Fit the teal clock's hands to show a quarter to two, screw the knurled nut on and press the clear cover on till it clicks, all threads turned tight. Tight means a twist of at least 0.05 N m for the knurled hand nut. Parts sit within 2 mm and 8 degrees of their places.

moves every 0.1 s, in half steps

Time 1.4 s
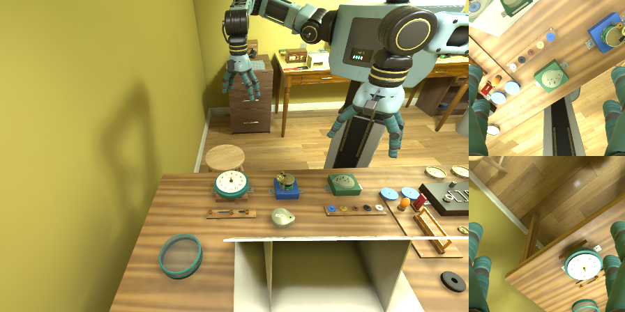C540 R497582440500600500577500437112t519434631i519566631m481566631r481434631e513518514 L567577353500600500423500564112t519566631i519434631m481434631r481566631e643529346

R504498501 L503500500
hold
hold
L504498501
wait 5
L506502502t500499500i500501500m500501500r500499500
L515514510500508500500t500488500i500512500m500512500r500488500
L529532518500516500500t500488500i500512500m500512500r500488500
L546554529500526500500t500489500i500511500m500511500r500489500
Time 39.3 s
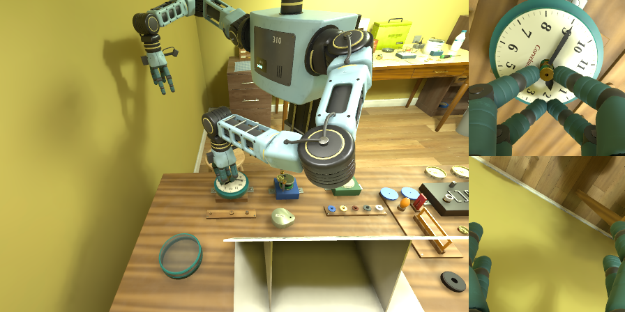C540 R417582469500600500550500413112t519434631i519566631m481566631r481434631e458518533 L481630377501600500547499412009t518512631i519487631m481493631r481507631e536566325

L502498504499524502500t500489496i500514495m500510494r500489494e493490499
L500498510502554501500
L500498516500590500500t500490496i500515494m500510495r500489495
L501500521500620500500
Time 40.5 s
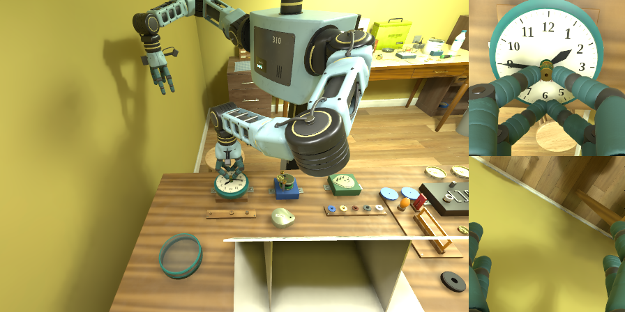C540 R417582469500600500550500413112t519434631i519566631m481566631r481434631e459518533 L485630384500600500400500510007t518511631i519488631m481494630r481506630e530557325

L525500491500646500500e505472491
L523498487500646500500e506466489
L519498482500646500500
L516498480500646500500
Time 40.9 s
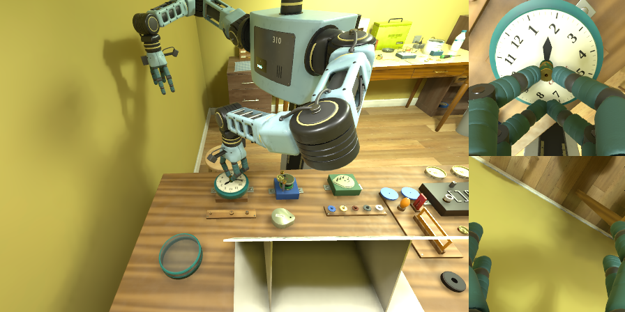C540 R417582469500600500550500413112t519434631i519566631m481566631r481434631e458518533 L489630382500600500445500584007t518511631i519488631m481494630r481506630e531552323

L510500477500646500500
L506500477500646500500
L501498476500646500500i499514494
L496498476500646500500i499514494e498472499
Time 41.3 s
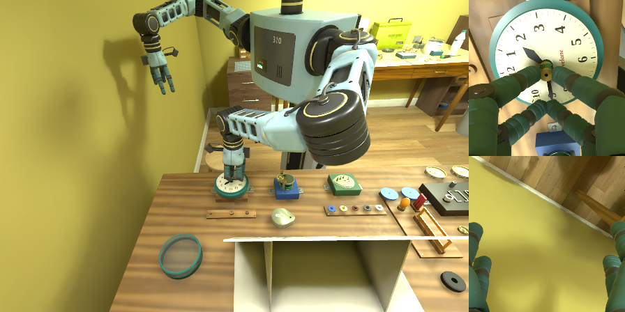C540 R417582469500600500550500413112t519434631i519566631m481566631r481434631e458518533 L490630378500600500531500595007t518511631i519488631m481494630r481506630e533548322

L489498479500646500500i499514494
L485498483500646500500i499514494
L483500486500646500500i498514494
L479500491500646500500t501490496i498514494
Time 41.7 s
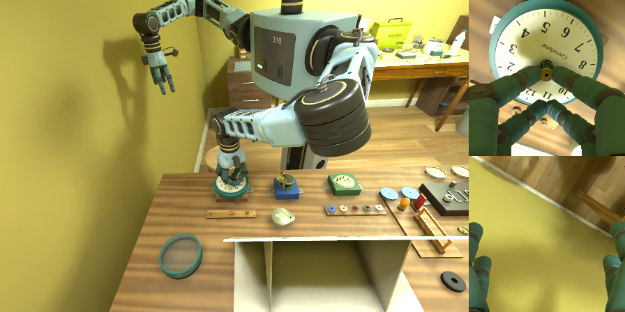C540 R417582469500600500550500413112t519434631i519566631m481566631r481434631e458518533 L487630375501600500594499535007t518511631i519488631m481494630r481506630e532544322

L480498497500646500500i498514494e477478510
L479498501500642500500i498514494
L483498505500622500500i498514494
L488498506500590500500t500492497i499511495m500508496r500492496
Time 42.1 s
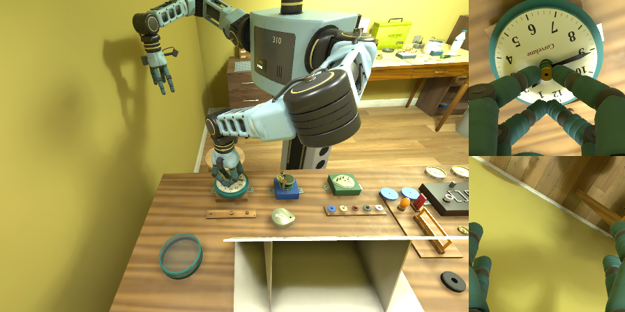C540 R417582469500600500550500413112t519434631i519566631m481566631r481434631e458518533 L483630375501600500590499456007t519511631i519488631m481494630r481506630e528541324

L498498503500530503500t500497499i500504499m500503499r500497499
L506500499500472503500t500501500i500499500m500499500r500501500
L515500497500416500500t500503500i500496500m500497500r500503500
L521500496500380500500t500504500i500495500m500495500r500505500
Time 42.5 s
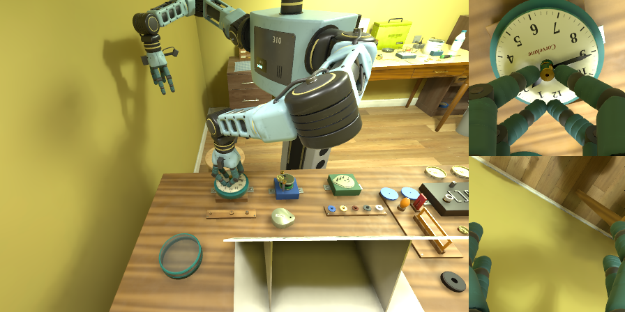C540 R417582469500600500550500413112t519434631i519566631m481566631r481434631e458518533 L484630375500600500597500475013t519514632i519485631m481492630r481508630e528541323

L524498499500362500500t499505499i500494499m500492500r500509500e517510491
L526500503500356500500t499503500i500498500m500492501
L524500509500354500500
L521500512500352500500
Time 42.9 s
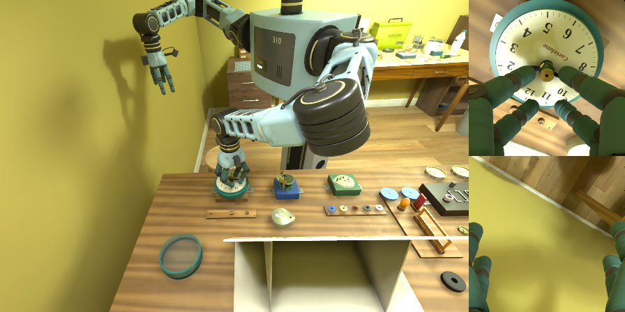C540 R417582469500600500550500413112t519434631i519566631m481566631r481434631e458518533 L488630376501600500581500559020t518518632i519482631m481484631r481516631e532544322

L518498516500354500500r500502500
L515500520500354500500m500499500
L510500523500354500500e498522503
L504500521499354502500e492520507
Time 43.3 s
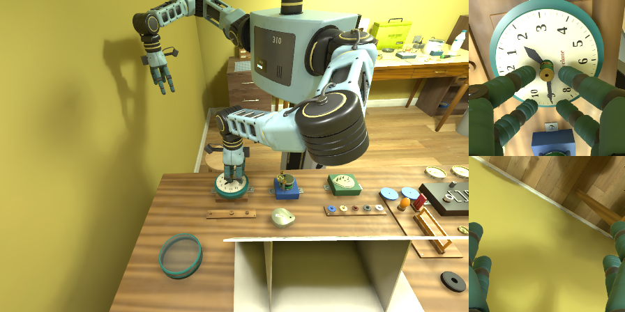C540 R417582469500600500550500413112t519434631i519566631m481566631r481434631e458518533 L490630379501600500505500600019t518518632i519482631m481483631r481517631e533548322

L498500522499354502500
L494500521500354500500t500499499
L490500520500352500500
L488498516500352500500
